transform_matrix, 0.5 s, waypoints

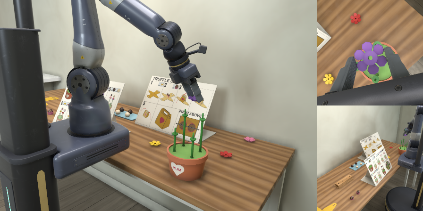R 278 -288 291, 43 -23 -87, -49 -87 0, 50. Base. Camera -422 -689 475, 75 60 -27, 63 -78 2
matrix: 0.763 -0.485 0.427 0.278 -0.425 -0.874 -0.234 -0.288 0.487 -0.003 -0.874 0.291; gripper: 0.050
base: 0.000 0.000 0.000

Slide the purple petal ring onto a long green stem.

matrix: 0.763 -0.492 0.418 0.275 -0.433 -0.870 -0.235 -0.277 0.480 -0.002 -0.877 0.267; gripper: 0.044
